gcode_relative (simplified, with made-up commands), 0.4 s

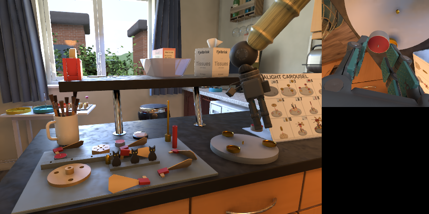R 408 -634 121, -32 -3 -95, 9 -100 0, 37. Base. Camera 390 101 311, 47 -86 -21, -88 -48 0

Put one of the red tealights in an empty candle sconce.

G91 G1 X-38.1 Y-41.1 Z-21.4 A0.3 B0.1 C1.8 S0.4
